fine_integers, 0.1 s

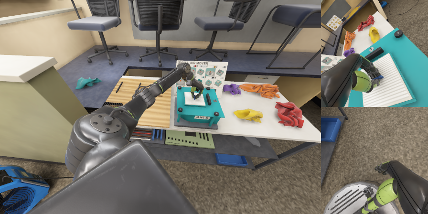R 141 -259 500, 16 70 -69, 54 -65 -53, 96, tips 15 -12 123, 21 106 124, 4 106 125, -13 107 122, -28 104 102. L 618 347 926, 1 -1 -100, -77 64 -2, 1, tips 14 -38 125, 24 -52 125, 5 -55 125, -10 -43 56, -22 -42 51. Base. Head 50 47. Camera 72 63 1425, 44 53 -73, 77 -64 0
14101,-25945,50044,-23096,-6098,-4733,9600,1499,-1209,12305,2109,10571,12422,397,10638,12530,-1252,10677,12160,-2814,10442,10219,61808,34743,92626,-13261,28434,-248,86,1427,-3760,12459,2375,-5234,12504,550,-5458,12468,-996,-4312,5601,-2194,-4199,5089,0,0,0,8774,8129

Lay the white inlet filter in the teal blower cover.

14099,-25944,50044,-23111,-6103,-4728,9600,1492,-1200,12307,2112,10562,12425,393,10631,12533,-1256,10666,12164,-2816,10434,10224,61793,34682,92263,-13278,28488,-220,0,1815,-5570,11831,2034,-4154,12066,568,-4741,12157,-1013,-4296,5589,-2141,-4160,5118,-1,-2,0,8768,8128
